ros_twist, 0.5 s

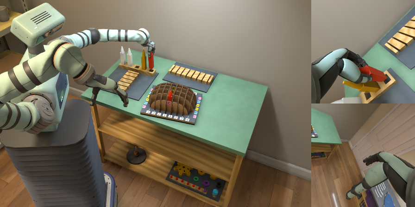R 336 -352 601, 0 0 -100, 100 0 0, 81, tips 13 -10 103, 18 89 104, 3 90 105. L 505 597 170, 0 0 -100, -48 -88 0, 21, tips 10 -19 106, 18 -53 105, 4 -54 105. Base. Camera 443 -1022 1190, 4 74 -67, 100 -6 0

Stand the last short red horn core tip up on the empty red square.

right_twist: {linear: {x: 0.000, y: 0.001, z: 0.000}, angular: {x: 0.00, y: 0.00, z: 0.00}}
right_gripper: {position: 0.081}
right_thumb: {thumb_x: 0.000, thumb_y: 0.000, thumb_z: 0.000}
right_index: {index_x: 0.000, index_y: 0.000, index_z: 0.000}
right_middle: {middle_x: 0.000, middle_y: 0.000, middle_z: 0.000}
left_twist: {linear: {x: 0.018, y: -0.032, z: 0.029}, angular: {x: 0.00, y: 0.02, z: -0.16}}
left_gripper: {position: 0.006}
left_thumb: {thumb_x: 0.000, thumb_y: 0.000, thumb_z: 0.000}
left_index: {index_x: 0.000, index_y: 0.000, index_z: 0.000}
left_middle: {middle_x: 0.000, middle_y: 0.000, middle_z: 0.000}
cmd_vel: {linear: {x: 0.000, y: 0.000}, angular: {z: 0.000}}
